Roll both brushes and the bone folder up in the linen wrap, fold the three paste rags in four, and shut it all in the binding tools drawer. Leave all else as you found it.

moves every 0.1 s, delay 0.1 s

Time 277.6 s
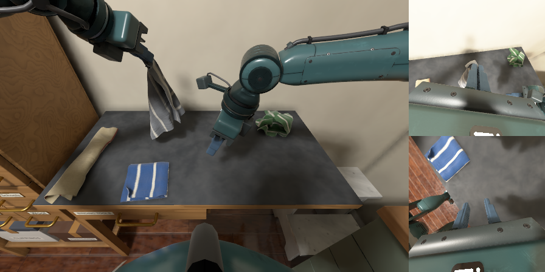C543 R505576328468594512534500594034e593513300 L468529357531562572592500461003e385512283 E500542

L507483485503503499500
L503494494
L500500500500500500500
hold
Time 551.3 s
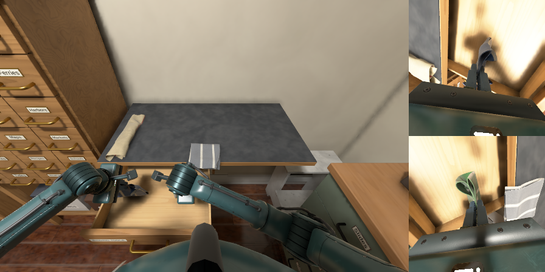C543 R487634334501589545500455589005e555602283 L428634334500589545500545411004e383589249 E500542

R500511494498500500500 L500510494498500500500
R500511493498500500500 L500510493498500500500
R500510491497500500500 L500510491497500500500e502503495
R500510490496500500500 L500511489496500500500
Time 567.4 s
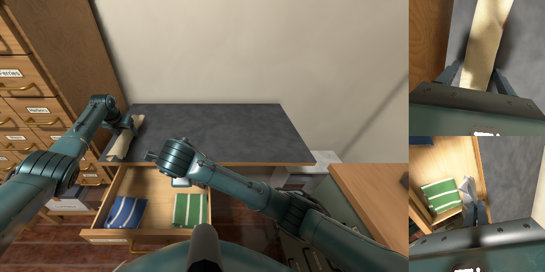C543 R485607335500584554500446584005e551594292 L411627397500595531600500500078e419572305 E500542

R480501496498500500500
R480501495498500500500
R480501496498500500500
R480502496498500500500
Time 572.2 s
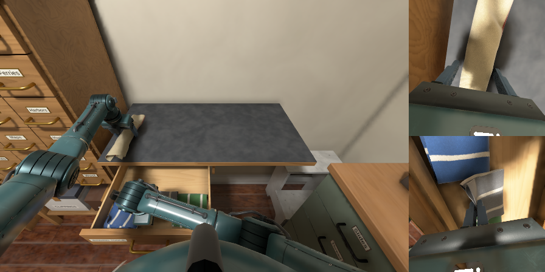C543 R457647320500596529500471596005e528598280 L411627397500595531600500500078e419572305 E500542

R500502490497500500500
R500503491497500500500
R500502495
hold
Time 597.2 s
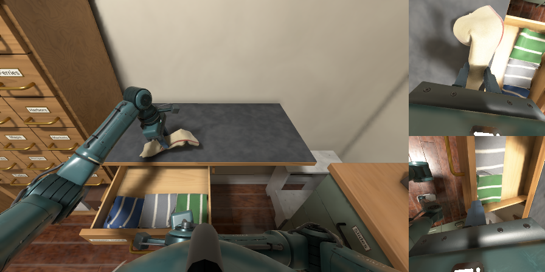C543 R488626296491589544483455588003e561606278 L465613369523596515500515401033e420584297 E500542

R508490519503500501540 L512504498499500497500
R509491518503501501540 L512504497499501497500
R509491519502501501540 L512504497499501497500
R509492520500501502540 L511504498499500497500
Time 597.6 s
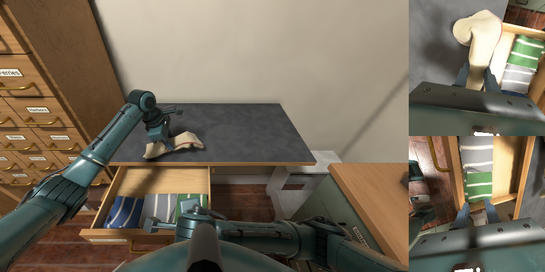C543 R491622304490587548484451586038e565603281 L470614368527595513500514401033e422586297 E500542

R508493521499501503533 L511504498499500497500
R508493521498502503500 L511504498499501497500
R508493522497502503500 L510504498499501497500
R508493522497502504500 L510505498499500496500
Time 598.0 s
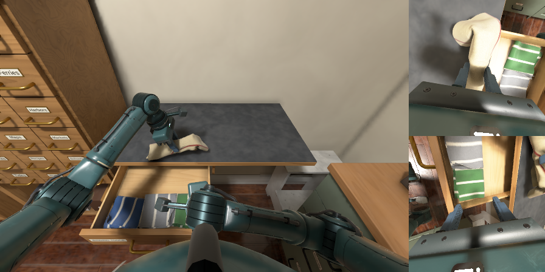C543 R495619312488587547487452587074e570601283 L474616367531594511500512401033e424587297 E500542

R508493522498502504500 L510505498499500496500
R508492521498502504500 L510505498499500497500
R508492522498502503500 L509504499500500497500
R508493522497503503500 L506505501500500497500
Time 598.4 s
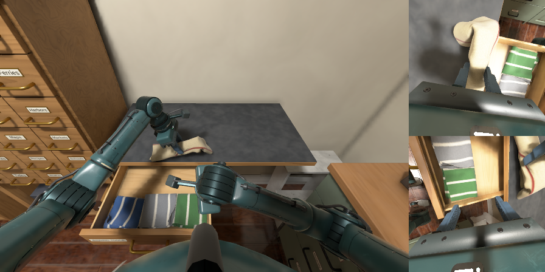C543 R498616321485588544492454589080e574598285 L478618366536593510500511401033e426588296 E500542

R508493521497502504500 L502505503
R508493521498502504500 L500505504499501499500
R508492522498502504500 L500505504
R507493522497501504500 L500505503499500499500
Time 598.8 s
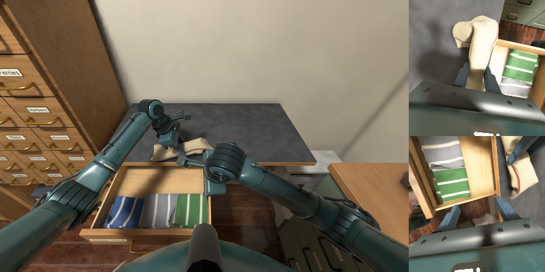C543 R502613330481589541497458591080e576596287 L480620367539592509500510401033e427589296 E500542

R505495521496501504500 L499505503
R504497521495500503500 L500505504500500498500
R502497522494499504500 L500505504
R502498521494499504500 L500505503499500499500
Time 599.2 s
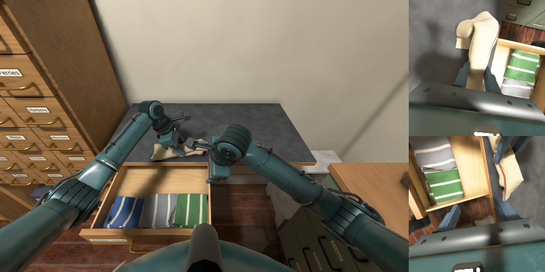C543 R504610339477590536501463593080e577594289 L480622369540591508500509400033e428588297 E500542

R502498521494499504500 L500504503
R502498521494498504500 L499503504
R502497521494498504500 L499503504
R502497521495499504500 L499504504
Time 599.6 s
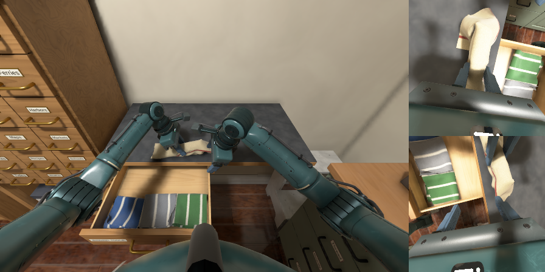C543 R505609348471592527501472596080e576590293 L480624370541591507500508400032e429588297 E500542

R502498521495499504500 L500504504499500500500
R502498521494499504500 L499504504
R502498520494499504500 L499503504
R501498513
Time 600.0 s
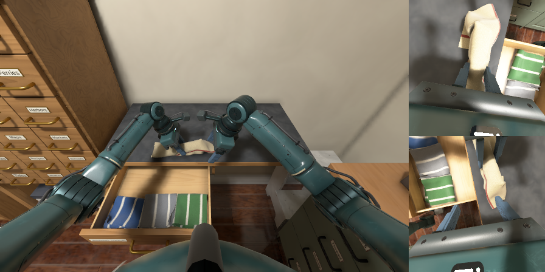C543 R506608357465592519500480598080e573587297 L479626372541591507500507400032e430586299 E500542

L500500501500500500497
hold
R500500499500500500500
L500500500500500500497
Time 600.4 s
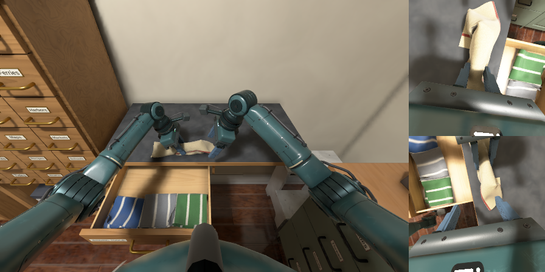C543 R506607361463591516500482598080e572585298 L479626373541591506500507400030e430586299 E500542

hold
L500501500500500500497
hold
L500501500500500500497
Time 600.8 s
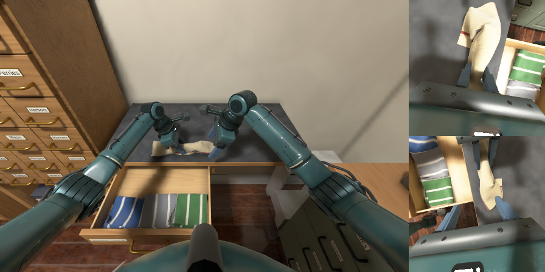C543 R506607361463591516500483598080e572585298 L479626373541591506500507400025e430586299 E500542

hold
L500501500500500500497
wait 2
R499500503499500501506 L500500500499500501540
R498500505 L500500501499500501540
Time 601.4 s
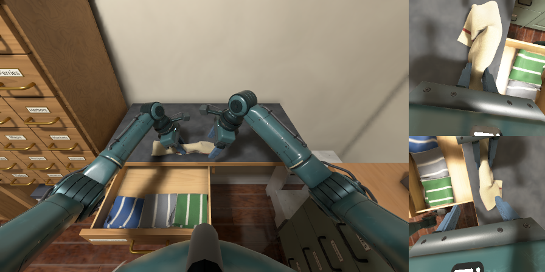C543 R506607361463591516500483598080e572585298 L479626373541591507500507400024e430586299 E500542

R497500507499500501500 L500499502499500501540
R497500506498500500500 L500499502500500500540
R497500506498500500500 L500499501500500501540
R497500506499500501500 L499500501499500501533
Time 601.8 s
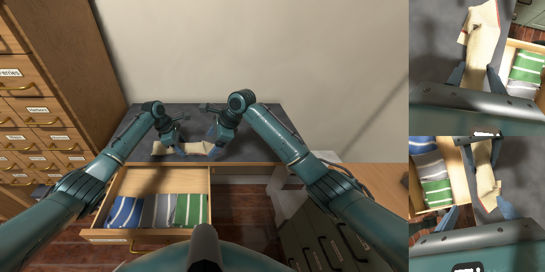C543 R505607363462591514501485599086e570584300 L479626373540592505500506400056e431585300 E500542

R497501506499500501500
R497501506498500501500
R497501506
R497501506499500501500
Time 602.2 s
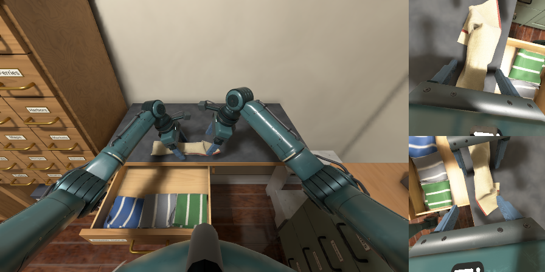C543 R504608365461591512501487599086e567582301 L479626373539592505499505400089e432584300 E500542

R497501505499499501500
R496501505498500501500
R496502506
R496502506499500501500 L499499501
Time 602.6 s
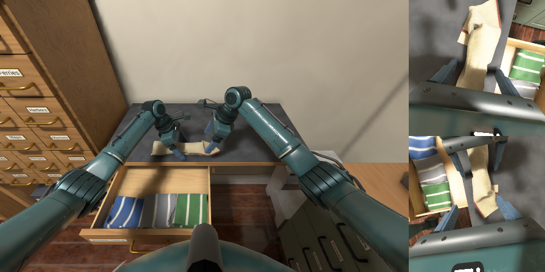C543 R503608368459591510500489599086e565581303 L479626373539592505499505400089e432584300 E500542

R497503505
R496503505 L499499502
R496503505499500500500 L498500501
R495503505499500501500 L498500501
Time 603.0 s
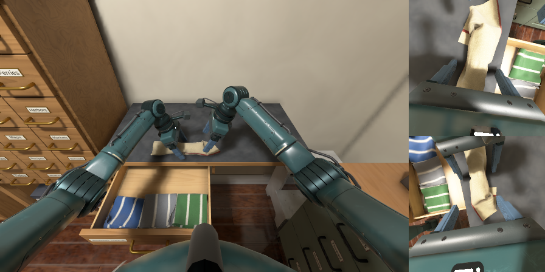C543 R501609370458591509500490600086e563579304 L479626374539592505500505400089e432584301 E500542

R494504504 L495500501
R491506502 L492499501500500501500
R489507501499500500500 L490499501
R489507501499500501500 L490499501500500501500
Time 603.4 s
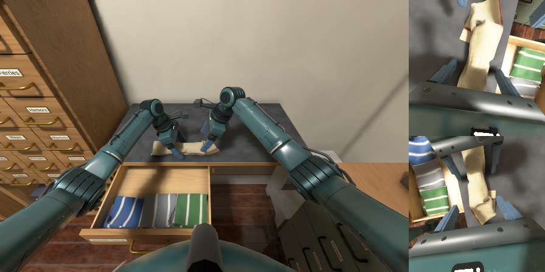C543 R498611372458590508500491600086e559578304 L477626374539592505500505400089e431584301 E500542

R490507502 L490499500500500501500
R490507501 L490499500
R490507501 L490500500500500502500
R489507501499500501500 L489500501
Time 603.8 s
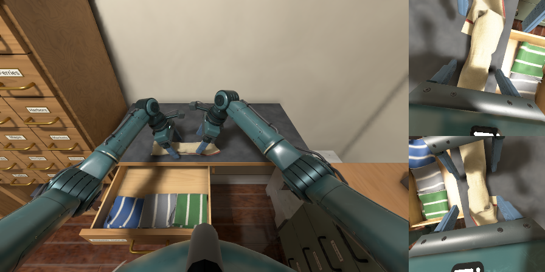C543 R494614373457590507501492600086e556578305 L472625374537593505499505400089e428583300 E500542

R490508501 L490500501
R489509501 L490500500500500501500
R489510500 L490501500
R490511500499500500500 L489501500
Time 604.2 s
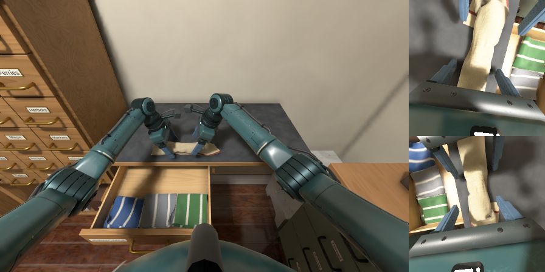C543 R489617373456590506501493600086e551577305 L468625374536593505499505400089e427583300 E500542

R490511500 L490501500
R491510500 L491501500500500501500
R493509500 L494501500
R497507500 L497501500
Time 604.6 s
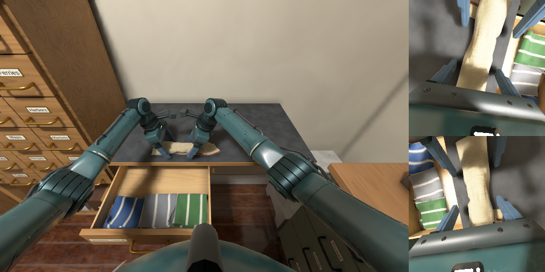C543 R485622373456590505501494600086e547576305 L464626374535594505499505400089e425583300 E500542

R498506500
R498506500 L500502500
R498506500
R498506500 L500502500
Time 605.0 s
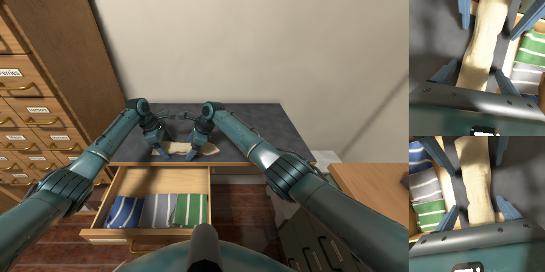C543 R484625373456590505501494600086e545576305 L463626375534594505499505400089e424583300 E500542

hold
hold
hold
R500502503 L500501501
R500503505 L500501503
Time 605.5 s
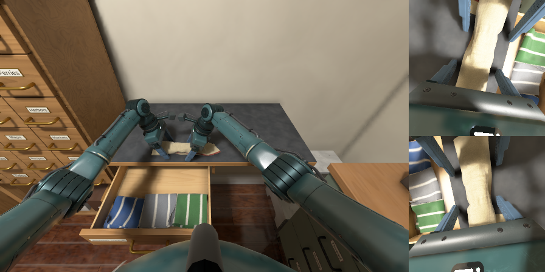C543 R484626373456590505501494600086e544576304 L463627375534594505499505400089e424583300 E500542

R500503505500500499500
hold
R500502503501500500500
R500502503
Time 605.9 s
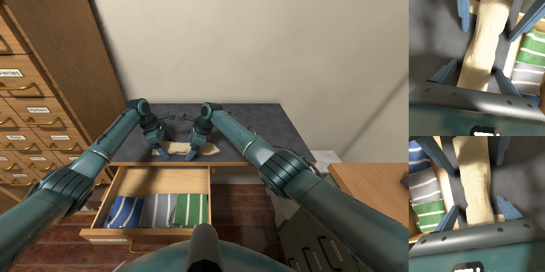C543 R483626374456590504500496600088e542574306 L463627375534594505499506400089e425583300 E500542

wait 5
L500501501
hold
hold
hold
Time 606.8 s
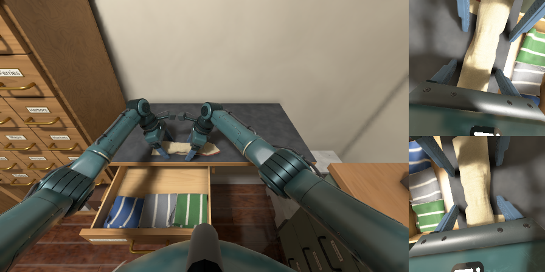C543 R483626374456590504500496600087e542574306 L463627375534594505499506400089e425583300 E500542

R500502502502500500496 L500500500500500500496
hold
R500502503501501500496 L500501500500500500496
L500501501
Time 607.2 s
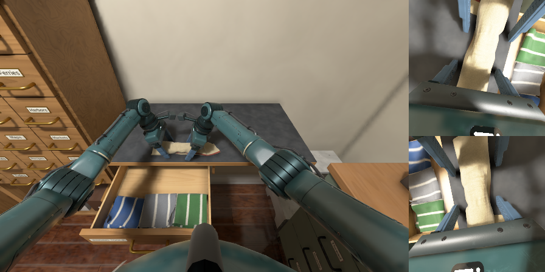C543 R483626374456590504500496600082e542574306 L463627375534594505499506400081e425583300 E500542

R500502503501500500496 L500501501500500500496
R500502502
R500502502502500500496 L500500500500500500496
hold
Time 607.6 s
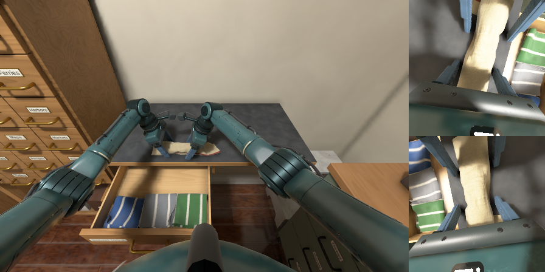C543 R483626374456590503500496600076e542573306 L463627375534594505499506400073e425583300 E500542

R500502502501501500496 L499500500499500500496
hold
R500502502501501500496 L500501501500500500496
hold
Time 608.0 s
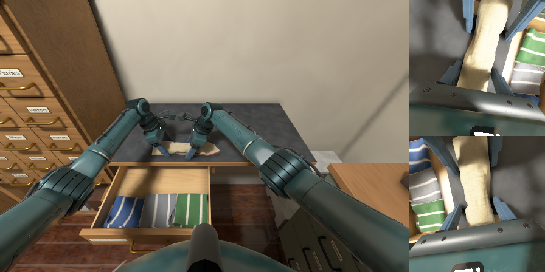C543 R483626374456590504500496600070e542574306 L463627375534594504499505400065e425582300 E500542

R500502502501500500496 L500501501500500500496
hold
R500502503501500500496 L500500501500500500496
hold
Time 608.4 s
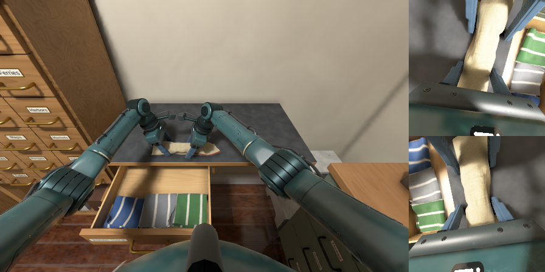C543 R483626374456590504500496600063e542574306 L463627376534594505499505400057e425582301 E500542

R500502502502501500496 L500500500500500500496
R500502502 L500501500
R500502502501500500496 L500501500500500500496
hold
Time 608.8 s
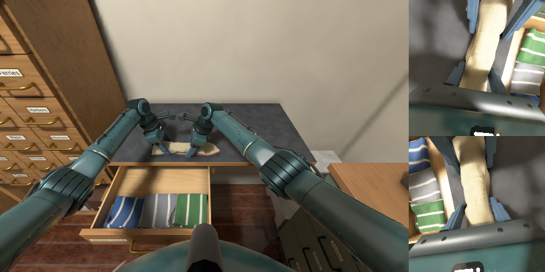C543 R483626374456590504500495600057e542574305 L463627375534594505499506400049e425583300 E500542

R500502502501500500496 L500501501500500500496
hold
R500502502501501500496 L500500500500500500496
hold
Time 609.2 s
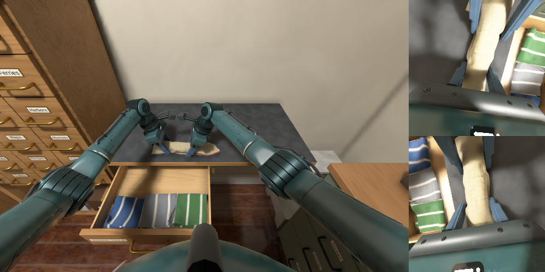C543 R483626374456590504500495600050e542574305 L463627376534594505499506400041e425583300 E500542

R500502502501500500496 L500501500500499500496
L500500501
R500502502501500500496 L500500501500500500496
hold
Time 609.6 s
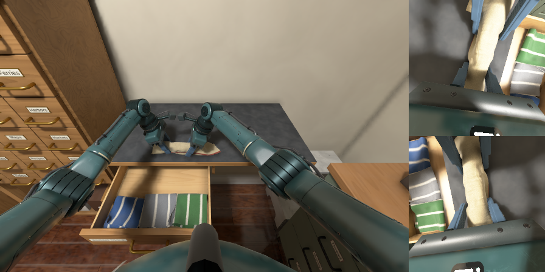C543 R483626375456590504500495600044e542574306 L463627375534594505500506400034e425583300 E500542

R500502501500501500496 L500501500499500500496
hold
R500502501500500500496 L500501501500500500496
hold
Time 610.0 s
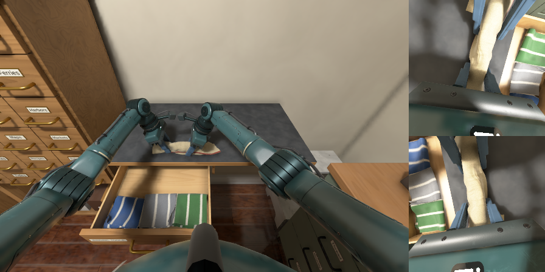C543 R483626375456590504501495600038e542574305 L463627375534594504500505400030e425582300 E500542

R500502501501500500496 L500501501500500500496
hold
R500502500500500500496
hold
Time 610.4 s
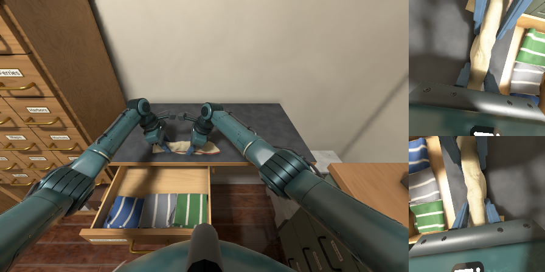C543 R483626375456590505500495600034e542574305 L463627375534594504499505400029e425582301 E500542

R500502500500500499496
hold
R500502500500500500496 L499501500500499500500
hold
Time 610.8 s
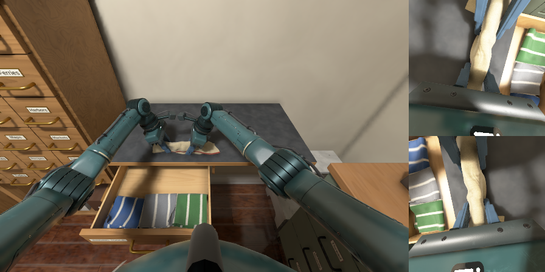C543 R483626375456590505500495600031e542574306 L463627375534594505499505400029e425582301 E500542

R500502500500500500496 L500501501500499500506
hold
hold
hold
R500498500500500500496 L500497501
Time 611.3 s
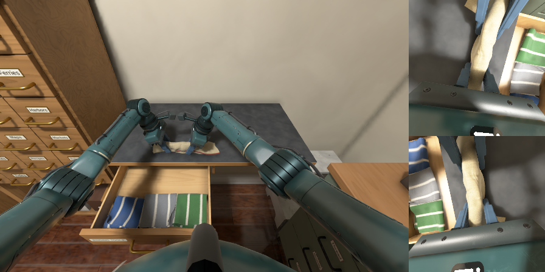C543 R483626375456590505501495600029e542574306 L463627375534594505500505400028e425583300 E500542

R500494499 L500493501
R500490498 L500490500500500500506
R500489498500499500496 L500489500
R500489499 L499489500
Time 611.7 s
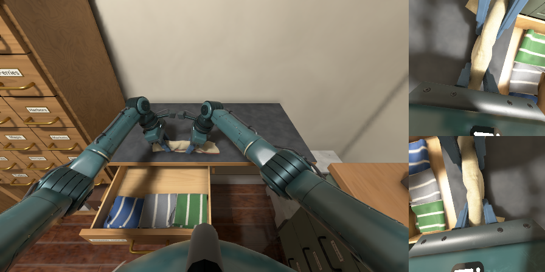C543 R484624375456590505501495600027e543574305 L463625375534594504500505400027e425582300 E500542

R499489499500499500496 L499489500
R496489498 L496489499501500500500
R493490497501500500500 L493490498502500500500
R491490497 L492490498
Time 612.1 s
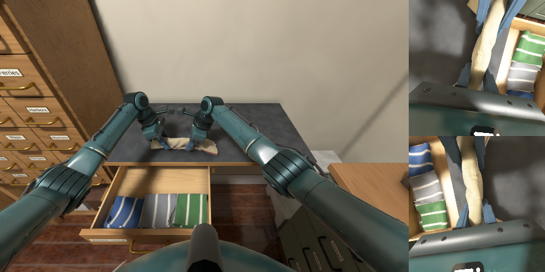C543 R483620374456590506501494600025e544574306 L463620374534594505499505400026e423581301 E500542

R491490497501499500506 L492490498502500500500
R491490498502499500500 L492490498503500500500
R491490497502500500506 L492491498
R491490497502500501500 L491490498502500499500
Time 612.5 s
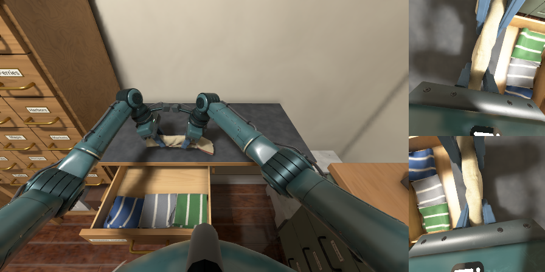C543 R479616373457590508500491600024e543574306 L459616373534594507499508400026e420582299 E500542

R491491497 L491490498
R489493496501499500500 L489493497502499500500
R486495495 L486495497502499500500
R485497494502500500500 L485497496502500500506
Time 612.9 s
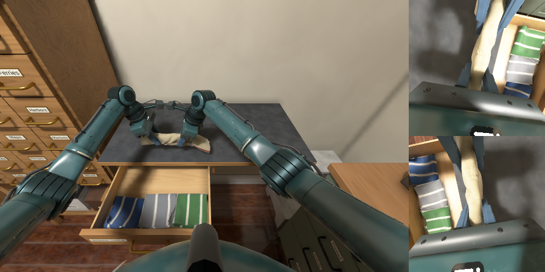C543 R475612372456589510501489599024e542574305 L455613372534593510499510401026e416582297 E500542

R485497494 L485497495502500500500
R486497494502499500506 L486497495502500500500
R485496495 L485497495502500500500
R485497495502500500500 L485497495502500500506
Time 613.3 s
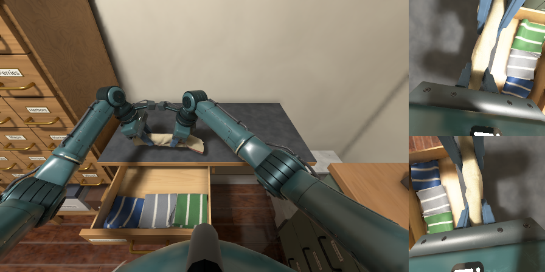C543 R469611370456589513501486599022e539574305 L449611370534593512499513401025e411583294 E500542

R486497495 L486497496
R491498496 L492498497501500500500
R497499498500499500500 L497500499500500500506
hold
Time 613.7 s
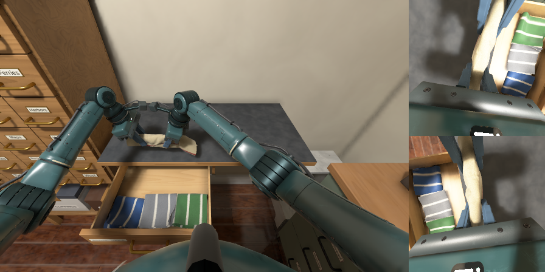C543 R464610368457589515501484599022e536573304 L444610369534593514499516401024e407583292 E500542

hold
hold
hold
hold
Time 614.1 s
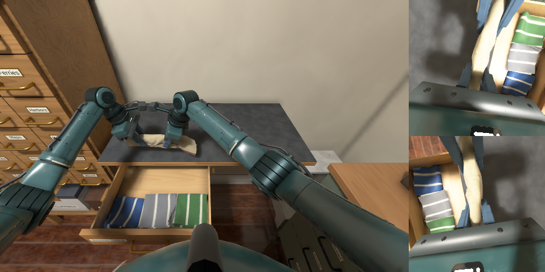C543 R464610368456589514501484599021e536573304 L443610369534593514499515401023e407583292 E500542

hold
hold
hold
hold
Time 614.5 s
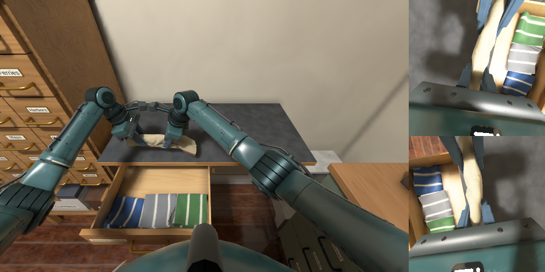C543 R464610368456589514501484599021e536573304 L444610369534593514499515401024e407583292 E500542

hold
hold
hold
hold
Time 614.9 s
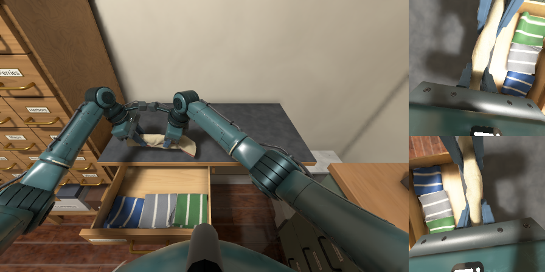C543 R464610368456589514501484599021e536573304 L444610369534593514499515401023e407583292 E500542

hold
hold
hold
hold
